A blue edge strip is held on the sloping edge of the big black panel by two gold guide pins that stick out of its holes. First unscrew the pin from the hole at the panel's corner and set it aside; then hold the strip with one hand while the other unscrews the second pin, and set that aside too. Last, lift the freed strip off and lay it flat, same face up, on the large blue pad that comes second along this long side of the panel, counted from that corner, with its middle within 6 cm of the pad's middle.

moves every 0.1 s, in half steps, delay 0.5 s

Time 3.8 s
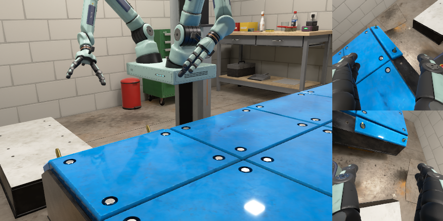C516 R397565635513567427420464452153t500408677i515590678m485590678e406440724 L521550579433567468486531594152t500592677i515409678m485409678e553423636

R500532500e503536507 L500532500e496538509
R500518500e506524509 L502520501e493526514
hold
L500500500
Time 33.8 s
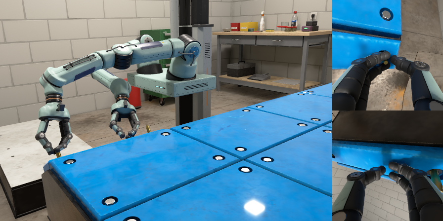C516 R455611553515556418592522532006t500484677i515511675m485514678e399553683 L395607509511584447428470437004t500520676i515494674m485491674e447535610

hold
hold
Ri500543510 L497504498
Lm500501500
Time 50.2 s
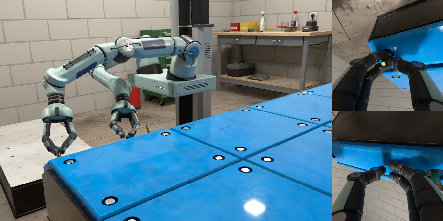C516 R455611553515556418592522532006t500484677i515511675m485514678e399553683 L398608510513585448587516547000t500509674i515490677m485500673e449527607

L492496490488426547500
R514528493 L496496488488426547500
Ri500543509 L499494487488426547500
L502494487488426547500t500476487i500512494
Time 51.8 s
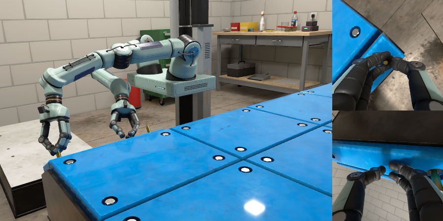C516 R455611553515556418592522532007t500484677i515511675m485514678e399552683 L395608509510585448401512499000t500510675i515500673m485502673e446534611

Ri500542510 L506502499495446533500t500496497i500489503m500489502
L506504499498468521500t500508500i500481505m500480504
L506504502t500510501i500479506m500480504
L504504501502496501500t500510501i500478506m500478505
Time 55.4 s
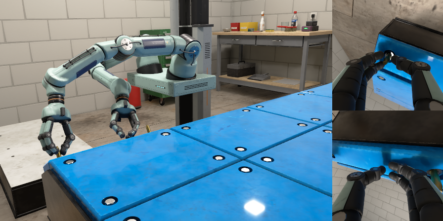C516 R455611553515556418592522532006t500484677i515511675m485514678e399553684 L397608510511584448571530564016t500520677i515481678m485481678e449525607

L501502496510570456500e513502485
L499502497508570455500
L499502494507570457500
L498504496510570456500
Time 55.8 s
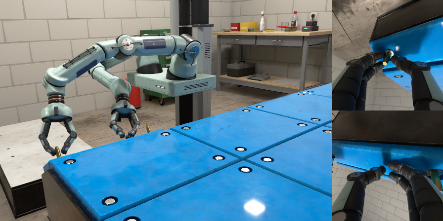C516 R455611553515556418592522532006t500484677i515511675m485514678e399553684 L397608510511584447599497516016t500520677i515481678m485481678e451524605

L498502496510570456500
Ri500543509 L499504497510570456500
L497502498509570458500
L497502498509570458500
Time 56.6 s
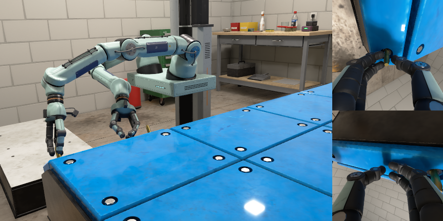C516 R455611553515556418592522532006t500484677i515511675m485514678e399553684 L397607509511584448543448426016t500520677i515481678m485481678e453526602

L499506497508556467500t500499500i500502500m500501500
L499506497505534479500t500495500i500505500m500505500
Lt500495500i500506500
L498502499501502498500t500495500i500506500m500505500
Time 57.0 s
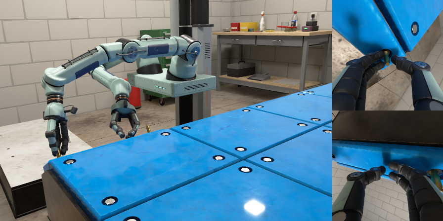C516 R455611553515556418592522532006t500484677i515511675m485514678e399553684 L396607509511584447484449415016t500520677i515481678m485481678e455527599

Lt500495500i500502500m500505500
Lt500499500i500500499m500505500
Lm500505500
Lt500498499i500502499m500502499
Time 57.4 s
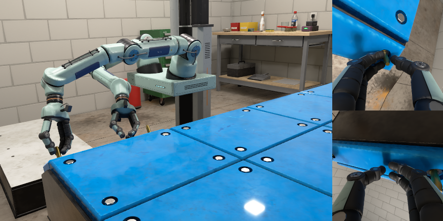C516 R455611553515556418592522532006t500484677i515511675m485514678e399553684 L396607509511584447454458422009t500517677i515485678m485484678e456528598

Lt500495498i500504499
Lt500493498i500506499m500502499
L500504500500498500500i500505499m500502499
L500504500499484509500
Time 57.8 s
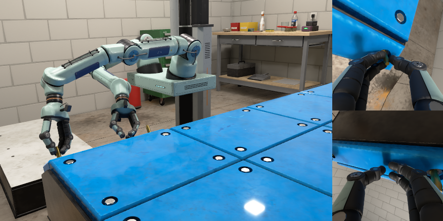C516 R455611553515556418592522532006t500484677i515511675m485514678e399553684 L396607509511584448454458422005t500515677i515485678m485489679e456529599

L501504498495466521500m500503499
L503504499492448533500t500494497i500505498
Re511520495 L503504499492434540500t500493497m500504499e494486508
L501504498493428546500e488490518
L500504500492426548500i500503499
L502504501490424547500m500503498e485492519
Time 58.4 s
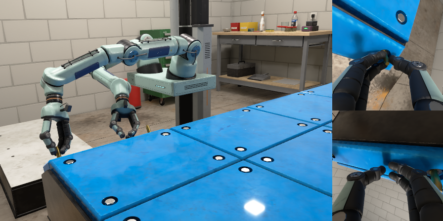C516 R455611553515556418592522532006t500484677i515511675m485514678e399553684 L396607509512584448462455419003t500514677i515487678m485490678e456529599

L502504501492422548500e479498527
L502504501491420549500
R514528493 L502504501490418551500e480500525
L500506500491422549500e480506530
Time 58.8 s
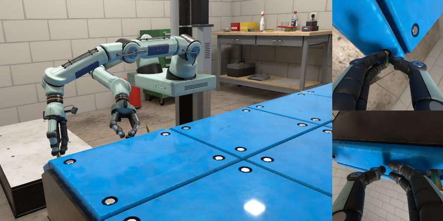C516 R455611553515556418592522532006t500484677i515511675m485514678e399553684 L397607509511584447519446418002t500514677i515489678m485490678e454526601

L499506502489424548500
Ri500544509 L499506502490426547500
L497506501492428545500
L497506501493428546500
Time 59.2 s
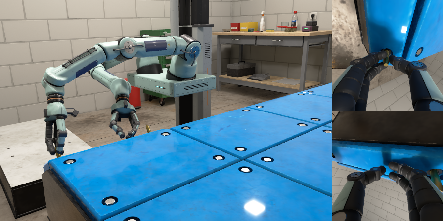C516 R455611553515556418592522532006t500484677i515511675m485514678e399553684 L397607509512584448576458450001t500513676i515489678m485489678e450525605

L497506501492426548500
L496506499490426547500
L496506499490426547500e492512512
L496504499490426547500
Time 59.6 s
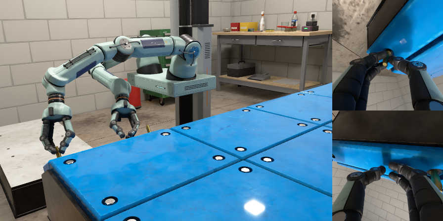C516 R455611553515556418592522532006t500484677i515511675m485514678e399553684 L398607510512584447599488503001t500513676i515489678m485489678e448526609

L494504498490426547500
L495504497490426547500
L497504498490428547500
L495504497490428547500
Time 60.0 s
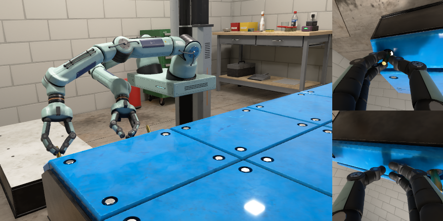C516 R455611553515556418592522532006t500484677i515511675m485514678e399553684 L397608510512584448581522554001t500513676i515489678m485490677e446527611

L496504495492428545500
L496504495492428545500
L498502496490428547500
L498502496490428547500
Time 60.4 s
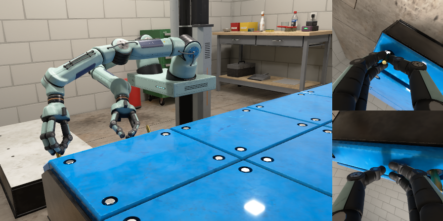C516 R455611553515556418592522532006t500484677i515511675m485514678e399553684 L397608511512584448529548583001t500513676i515489678m485490677e445529612

L496502495490426547500
L497502493492426545500
L499502494492428545500
L498504496490428547500
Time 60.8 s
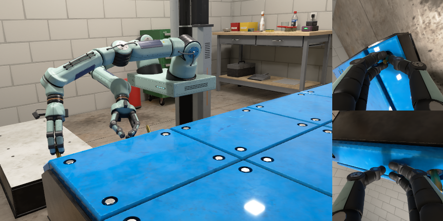C516 R455611553515556418592522532006t500484677i515511675m485514678e399553684 L396608511512584448466553578001t500513677i515489678m485490677e445531612

L498504496490428547500
L499504494490428547500
L499502494490426547500
L501502496490426547500e497518501
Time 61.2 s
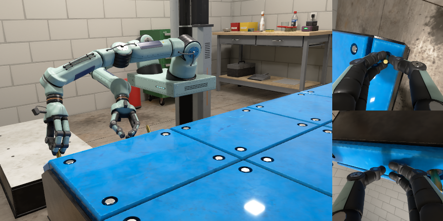C516 R455611553515556418592522532006t500484677i515511675m485514678e399553684 L396607510512584448417537541001t500513677i515489678m485489677e446533611

L501502496490426547500e497526505
L499504497490426547500
L499504497493438539500
L501502496495458528500
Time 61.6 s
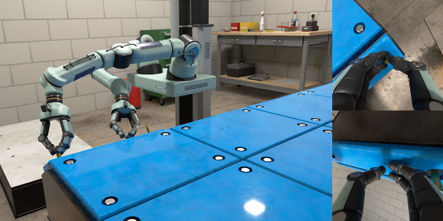C516 R455611553515556418592522532006t500484677i515511675m485514678e399553684 L395607510511584447401506488001t500513677i515489678m485489677e446534611

L499504497498480513500
L500504500499494504500t500495498m500503499
hold
hold
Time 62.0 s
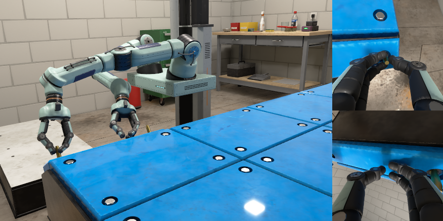C516 R455611553515556418592522532006t500484677i515511675m485514678e399553684 L396607509512584447425473440001t500513677i515489677m485490677e446538611

L499504497t500494497i500503499m500504499
hold
hold
L498500499t500496498i500502499m500502499
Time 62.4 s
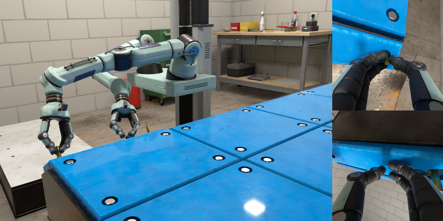C516 R455611553515556418592522532006t500484677i515511675m485514678e399553683 L396607509511584447437465431001t500513677i515489677m485490677e445538612

L496496502
L494490506e492500509
L493482507t500495498m500503499
L492478509
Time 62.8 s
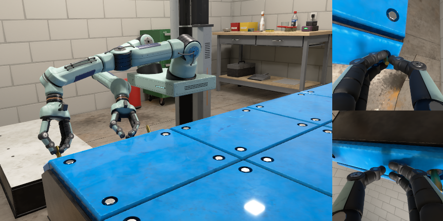C516 R455611553515556418592522532006t500484677i515511675m485514678e399553684 L396607509511584447437465431001t500513676i515489677m485490678e446538612

L491474511t500495498
L491476511t500494498i500503499
L496480507i500504499m500504499
L497488505
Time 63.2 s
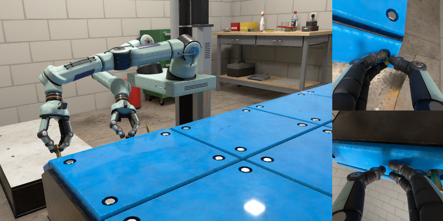C516 R455611553515556418592522532006t500484677i515511675m485514678e399553684 L395604510511584447436465431001t500513676i515489677m485490678e444537614

Ri500543510 L496494502
L498498499
hold
hold
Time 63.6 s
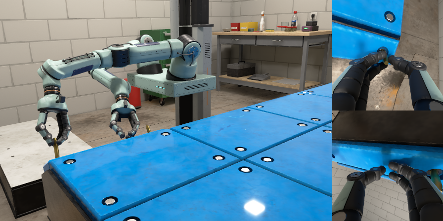C516 R455611553515556418592522532006t500484677i515511675m485514678e399553684 L393599513511584447437465431001t500512676i515489677m485489678e442534617

hold
hold
hold
L504504498
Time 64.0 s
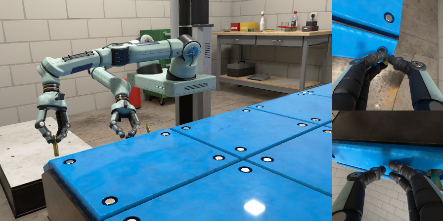C516 R455611553515556418592522532006t500484677i515511675m485514678e399553684 L393597513511584447437465431001t500512676i515489678m485490678e442533617

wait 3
L505500496501502498500
L513496495503504499500
Ri500544509 L526488491506508499500
L535480487507510500500
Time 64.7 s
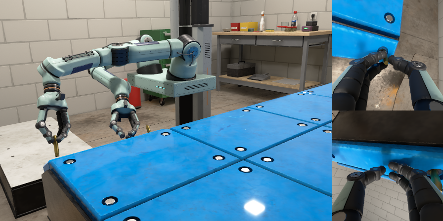C516 R455611553515556418592522532006t500484677i515511675m485514678e399553683 L393598513511584447437465431001t500512676i515489678m485490678e442533618

L550472483510514499500
L560468482511518498500
L571466480513520499500
L577466479514522497500e515434488
L582468475516522498500e525438473
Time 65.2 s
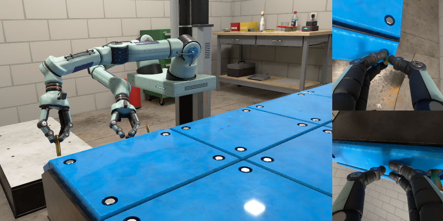C516 R455611553515556418592522532006t500484677i515511675m485514678e399553684 L397596512509586449433468433001t500512676i515489678m485490678e440528621

Ri500544510 L584474472516522498500e533442465
L589482471514524497500
L589490471515524496500
L592498470517524497500
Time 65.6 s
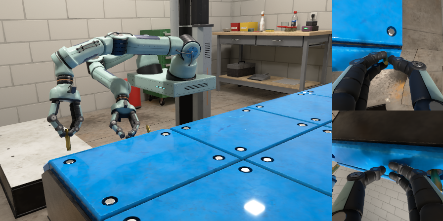C516 R455611553515556418592522532006t500484677i515511675m485514678e399553683 L410588509503589456425473440001t500512676i515489678m485490678e442515621

L595504470517524497500
L598506469517524497500
L596508468516524498500
L596508468516524498500
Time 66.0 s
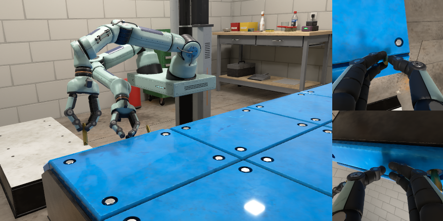C516 R455611553515556418592522532006t500484677i515511675m485514678e399553684 L429583504498594465415480452001t500512676i515489678m485490678e450503612

L596508468516524498500
L595506470514524500500e572510440
L592508470513522502500e571520441
L581510473513520502500
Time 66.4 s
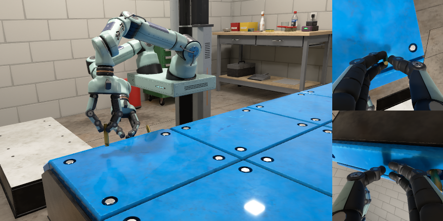C516 R455611553515556418592522532006t500484677i515511675m485514678e399553684 L449583498495597477407487466001t500512676i515489678m485490678e463498599

L568514478511516502500
L550514483508512503500
L535514487506510502500
L521518490503506499500
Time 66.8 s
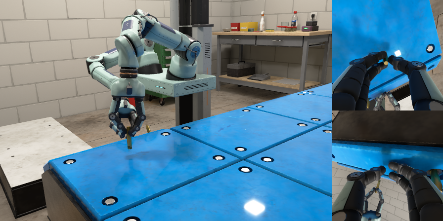C516 R455611553515556418592522532006t500484677i515511675m485514678e399553684 L470585493492599489402490482001t500512676i515489678m485490678e479500586

L509518494
L501514498
L501512498
L498510499
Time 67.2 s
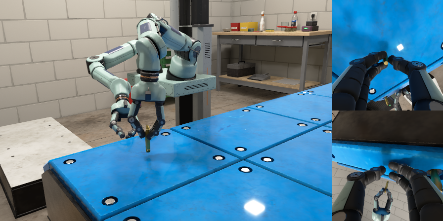C516 R455611553515556418592522532006t500484677i515511675m485514678e399553684 L483587489489599497401489493001t500512676i515489678m485490678e490505578

hold
L499508497
hold
hold
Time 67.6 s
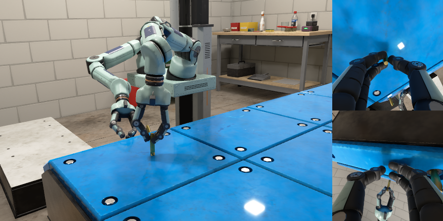C516 R455611553515556418592522532006t500484677i515511675m485514678e399553684 L485590489489599498401489494001t500512676i515489678m485490678e491506577

L500510500t500491497i500506498m500506498
L501512498t500483491i500513494m500513494
Lt500473485i500520490m500520490
Lt500473485i500521490m500520490
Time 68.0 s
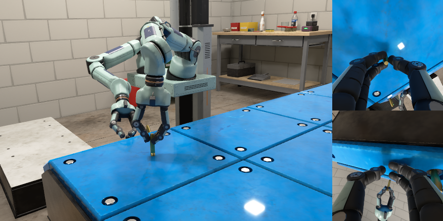C516 R455611553515556418592522532006t500484677i515511675m485514678e399553684 L485590488489599497401489494000t500512676i515489677m485490678e491507577

Lt500484491i500513494m500510495
Lt500503500i500496501m500496501
Lt500514503i500487503m500487503
Lt500516504i500486503m500485503
